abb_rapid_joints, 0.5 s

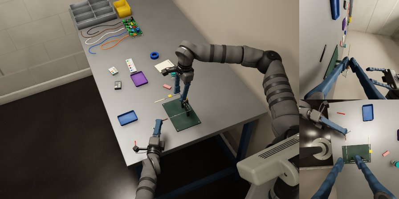R joints 110 60 -103 88 -108 105 -66, 570 -385 218, 8 14 -99, 86 -50 0, 40. L joints 62 4 -92 64 -113 -17 -84, 628 -269 88, 41 -91 -1, -1 -1 100, 3. Camera 66 438 1288, 43 -51 -75, -83 -55 -10
T_ROB_R: MoveAbsJ [110.3,59.8,-103.4,87.8,-108.4,105.0,-65.7], vmax, fine, tool0;
T_ROB_R: g_MoveTo 40.0;
T_ROB_L: MoveAbsJ [61.8,3.5,-92.5,64.3,-113.1,-17.4,-83.6], vmax, fine, tool0;
T_ROB_L: g_MoveTo 3.3;

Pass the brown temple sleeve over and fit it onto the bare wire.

T_ROB_L: MoveAbsJ [60.1,2.4,-90.3,64.6,-112.8,-15.3,-87.4], vmax, fine, tool0;
T_ROB_L: g_MoveTo 0.3;
